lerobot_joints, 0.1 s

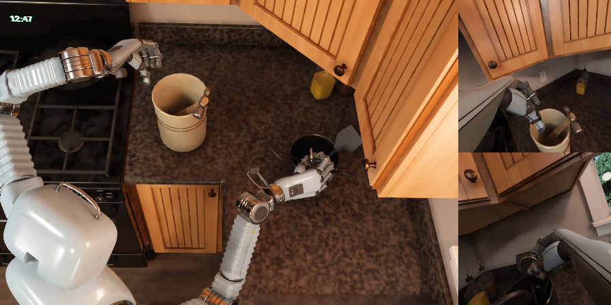R joints 40 12 -7 100 -19 -57 90, 716 -145 260, 72 53 -44, 67 -70 25, 0, tips 15 78 126, 23 95 127, 6 95 126, -11 92 122, -28 95 106. L joints 72 91 -25 114 -103 88 -100, 511 288 433, 19 -37 -91, -89 -46 0, 45, tips 16 -58 127, 25 -120 127, 6 -120 128, -11 -120 122, -28 -124 106. Torso joints 456. Camera 38 -426 1413, 39 34 -86, 70 -71 4
{"right_j1.pos": 39.6, "right_j2.pos": 12.3, "right_j3.pos": -6.5, "right_j4.pos": 99.6, "right_j5.pos": -19.0, "right_j6.pos": -57.5, "right_j7.pos": 90.3, "right_grip.pos": 0, "right_thumb_x.pos": 15.4, "right_thumb_y.pos": 78.0, "right_thumb_z.pos": 126.4, "right_index_x.pos": 23.4, "right_index_y.pos": 95.3, "right_index_z.pos": 127.0, "right_middle_x.pos": 6.2, "right_middle_y.pos": 94.5, "right_middle_z.pos": 126.3, "right_ring_x.pos": -11.3, "right_ring_y.pos": 92.5, "right_ring_z.pos": 121.8, "right_little_x.pos": -27.9, "right_little_y.pos": 94.7, "right_little_z.pos": 106.2, "left_j1.pos": 72.4, "left_j2.pos": 90.9, "left_j3.pos": -24.8, "left_j4.pos": 114.1, "left_j5.pos": -102.9, "left_j6.pos": 87.8, "left_j7.pos": -100.2, "left_grip.pos": 42, "left_thumb_x.pos": 16.5, "left_thumb_y.pos": -58.4, "left_thumb_z.pos": 127.4, "left_index_x.pos": 24.7, "left_index_y.pos": -119.7, "left_index_z.pos": 127.2, "left_middle_x.pos": 6.1, "left_middle_y.pos": -119.9, "left_middle_z.pos": 127.6, "left_ring_x.pos": -11.1, "left_ring_y.pos": -120.3, "left_ring_z.pos": 122.2, "left_little_x.pos": -27.5, "left_little_y.pos": -123.5, "left_little_z.pos": 106.2, "t1.pos": 456.3}

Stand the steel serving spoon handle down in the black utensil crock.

{"right_j1.pos": 39.6, "right_j2.pos": 12.3, "right_j3.pos": -6.5, "right_j4.pos": 99.7, "right_j5.pos": -19.0, "right_j6.pos": -57.5, "right_j7.pos": 90.3, "right_grip.pos": 2, "right_thumb_x.pos": 15.4, "right_thumb_y.pos": 75.9, "right_thumb_z.pos": 125.4, "right_index_x.pos": 23.4, "right_index_y.pos": 97.3, "right_index_z.pos": 127.0, "right_middle_x.pos": 6.2, "right_middle_y.pos": 96.5, "right_middle_z.pos": 126.3, "right_ring_x.pos": -11.3, "right_ring_y.pos": 94.5, "right_ring_z.pos": 121.8, "right_little_x.pos": -27.9, "right_little_y.pos": 96.7, "right_little_z.pos": 106.2, "left_j1.pos": 72.4, "left_j2.pos": 91.0, "left_j3.pos": -24.8, "left_j4.pos": 114.1, "left_j5.pos": -102.9, "left_j6.pos": 87.8, "left_j7.pos": -100.2, "left_grip.pos": 42, "left_thumb_x.pos": 16.6, "left_thumb_y.pos": -57.8, "left_thumb_z.pos": 127.6, "left_index_x.pos": 24.7, "left_index_y.pos": -119.9, "left_index_z.pos": 127.3, "left_middle_x.pos": 6.1, "left_middle_y.pos": -119.9, "left_middle_z.pos": 127.6, "left_ring_x.pos": -11.1, "left_ring_y.pos": -119.8, "left_ring_z.pos": 122.4, "left_little_x.pos": -27.5, "left_little_y.pos": -123.7, "left_little_z.pos": 106.2, "t1.pos": 456.3}
